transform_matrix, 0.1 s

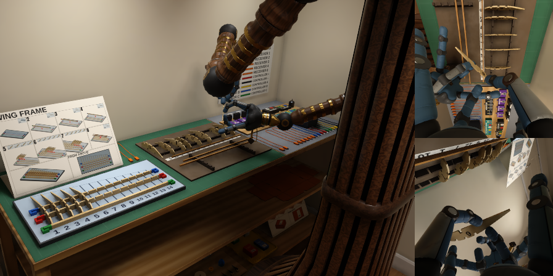R 608 -24 933, 76 65 4, -22 20 96, 17, tips 0 -18 163, 132 0 169, 0 18 163, -122 0 175. L 645 -56 1004, 0 0 -100, 71 70 0, 16, tips 0 17 179, 146 0 157, 0 -18 179, -145 0 159. Base. Camera -478 1077 1483, 67 -62 -40, -66 -75 5
right matrix: -0.617 -0.218 0.756 0.608 0.730 0.199 0.654 -0.024 -0.293 0.955 0.036 0.933; gripper: 0.017; thumb: 0.000 -0.018 0.163; index: 0.132 0.000 0.169; middle: 0.000 0.018 0.163; ring: -0.122 0.000 0.175
left matrix: -0.701 0.713 -0.003 0.645 0.713 0.701 -0.003 -0.056 0.000 -0.004 -1.000 1.004; gripper: 0.016; thumb: 0.000 0.017 0.179; index: 0.146 0.000 0.157; middle: 0.000 -0.018 0.179; ring: -0.145 0.000 0.159
base: 0.000 0.000 0.000

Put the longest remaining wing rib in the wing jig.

right matrix: -0.618 -0.218 0.756 0.608 0.730 0.200 0.654 -0.024 -0.294 0.955 0.036 0.933; gripper: 0.002; thumb: 0.000 -0.014 0.160; middle: 0.000 0.012 0.159; ring: -0.121 0.000 0.175
left matrix: -0.701 0.713 -0.004 0.645 0.713 0.701 -0.003 -0.057 0.000 -0.005 -1.000 1.002; index: 0.146 0.000 0.158; ring: -0.146 0.000 0.157
